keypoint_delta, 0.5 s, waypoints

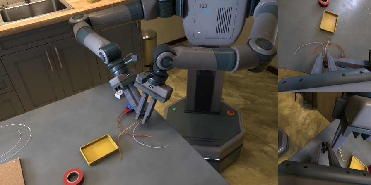R -37 640 726, 42 77 -49, -46 -28 -84, 27. L -38 632 676, -35 93 -10, -78 -23 58, 19. Camera 679, -5 60 80, 100 8 0

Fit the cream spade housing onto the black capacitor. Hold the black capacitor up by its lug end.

R497498497484489469507503514 L501502507516506496487498517
